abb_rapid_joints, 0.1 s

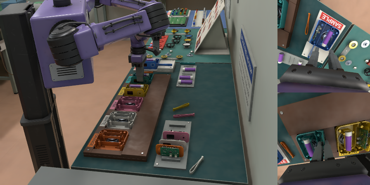R joints 100 -11 68 91 78 78 98, 326 146 46, 0 0 -100, -36 -93 0, 10. L joints 116 77 54 112 -61 -93 57, 445 371 92, -1 0 -100, 6 100 0, 33. Torso joints 732. Base. Camera 171 -1154 618, 10 89 -44, 99 -14 -6
T_ROB_R: MoveAbsJ [99.8,-11.5,68.1,91.4,77.6,78.3,98.1], vmax, fine, tool0;
T_ROB_R: g_MoveTo 10.1;
T_ROB_L: MoveAbsJ [115.7,77.3,53.9,111.7,-60.5,-93.4,56.9], vmax, fine, tool0;
T_ROB_L: g_MoveTo 33.0;
Set_torso [731.9];
Set_base [0.0,0.0,0.0];

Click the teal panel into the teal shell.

T_ROB_R: MoveAbsJ [99.0,-11.8,67.4,90.8,77.5,78.0,98.0], vmax, fine, tool0;
T_ROB_R: g_MoveTo 0.0;
T_ROB_L: MoveAbsJ [112.3,70.4,55.8,99.7,-58.0,-90.9,57.4], vmax, fine, tool0;
Set_torso [731.1];
